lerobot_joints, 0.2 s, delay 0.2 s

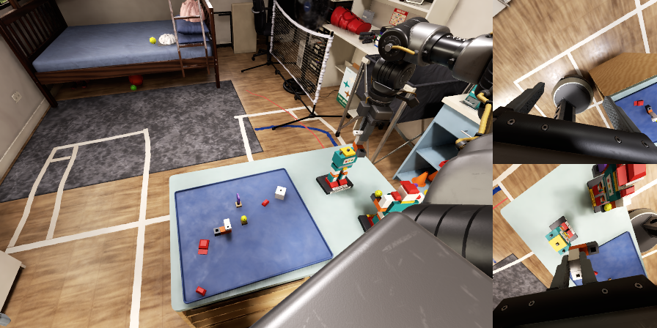R joints 131 77 -138 76 -84 11 33, 390 -685 314, -1 2 -100, -80 60 1, 19. L joints 116 49 -124 133 -68 3 -162, 399 320 300, 0 -1 -100, 48 -88 1, 110. Torso joints 801. Base. Camera 117 -45 779, 58 -39 -72, -56 -83 0
{"right_j1.pos": 130.5, "right_j2.pos": 76.9, "right_j3.pos": -138.3, "right_j4.pos": 76.3, "right_j5.pos": -84.2, "right_j6.pos": 11.0, "right_j7.pos": 32.7, "right_grip.pos": 17, "left_j1.pos": 116.1, "left_j2.pos": 48.5, "left_j3.pos": -124.5, "left_j4.pos": 132.6, "left_j5.pos": -67.7, "left_j6.pos": 3.2, "left_j7.pos": -162.1, "left_grip.pos": 100, "t1.pos": 801.5, "forward.pos": 0.0, "left.pos": 0.0, "turn_left.pos": 0.0}

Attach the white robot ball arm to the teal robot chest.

{"right_j1.pos": 119.4, "right_j2.pos": 64.1, "right_j3.pos": -146.8, "right_j4.pos": 43.8, "right_j5.pos": -78.0, "right_j6.pos": 30.1, "right_j7.pos": 3.4, "right_grip.pos": 0, "left_j1.pos": 116.4, "left_j2.pos": 48.4, "left_j3.pos": -124.4, "left_j4.pos": 132.6, "left_j5.pos": -67.8, "left_j6.pos": 3.5, "left_j7.pos": -162.0, "left_grip.pos": 100, "t1.pos": 799.7, "forward.pos": 0.0, "left.pos": 0.0, "turn_left.pos": 0.0}
